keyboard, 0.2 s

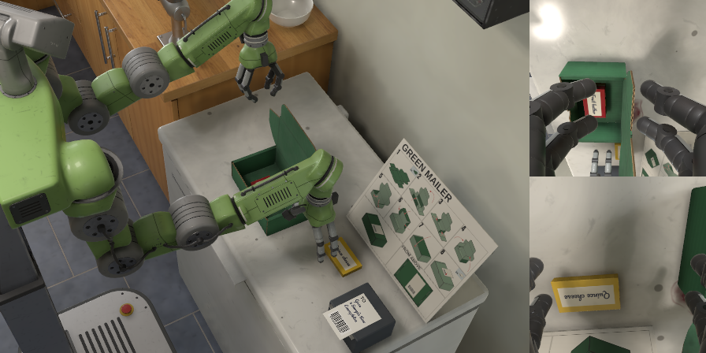R 156 1528 1021, 0 100 1, -44 -1 90, 126, tips 19 -72 147, 18 71 147, -18 71 146, -18 -71 147. L 22 1392 1374, 9 98 -19, 90 0 44, 37, tips 19 27 147, 18 -26 147, -18 -26 146, -18 26 146. Base. Camera 1623, 2 79 62, 100 -2 0

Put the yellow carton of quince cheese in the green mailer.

R> d34 f12 s11 q1
